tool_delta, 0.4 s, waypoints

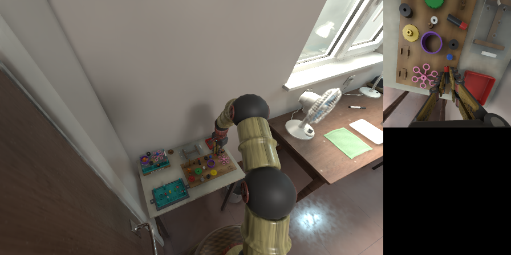R 171 944 630, 0 100 -1, -64 1 77, 13. Camera 976, 0 74 67, 100 0 0

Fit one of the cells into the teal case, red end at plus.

R545479455500500484487
